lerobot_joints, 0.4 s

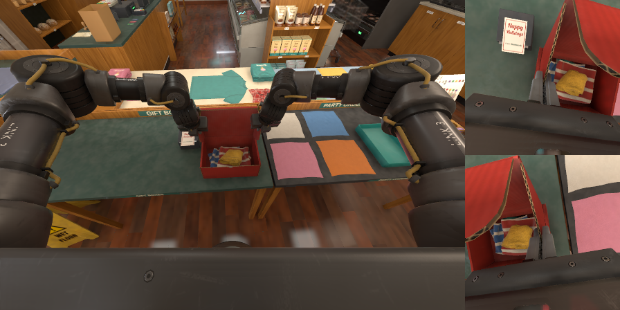R joints 93 18 -107 91 -63 -22 -25, 640 -126 1052, 45 5 -89, 11 -99 0, 2. L joints 94 21 -107 97 -68 -25 -15, 620 154 1051, 46 1 -89, 2 -100 0, 2. Torso joints 877. Base. Head 0 54. Camera 123 0 1563, 58 0 -81, 0 -100 0
{"right_j1.pos": 93.3, "right_j2.pos": 18.5, "right_j3.pos": -106.7, "right_j4.pos": 91.3, "right_j5.pos": -63.3, "right_j6.pos": -22.1, "right_j7.pos": -25.2, "right_grip.pos": 2, "left_j1.pos": 93.6, "left_j2.pos": 21.0, "left_j3.pos": -106.8, "left_j4.pos": 96.9, "left_j5.pos": -67.7, "left_j6.pos": -25.1, "left_j7.pos": -14.5, "left_grip.pos": 2, "t1.pos": 876.8, "forward.pos": 0.0, "left.pos": 0.0, "turn_left.pos": 0.0, "pan.pos": 0.0, "tilt.pos": 54.4}

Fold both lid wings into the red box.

{"right_j1.pos": 92.9, "right_j2.pos": 13.4, "right_j3.pos": -105.8, "right_j4.pos": 87.7, "right_j5.pos": -68.9, "right_j6.pos": -23.1, "right_j7.pos": -13.3, "right_grip.pos": 0, "left_j1.pos": 94.8, "left_j2.pos": 15.2, "left_j3.pos": -109.0, "left_j4.pos": 93.5, "left_j5.pos": -71.1, "left_j6.pos": -23.7, "left_j7.pos": -1.4, "left_grip.pos": 0, "t1.pos": 876.9, "forward.pos": 0.0, "left.pos": 0.0, "turn_left.pos": 0.0, "pan.pos": -0.1, "tilt.pos": 54.4}
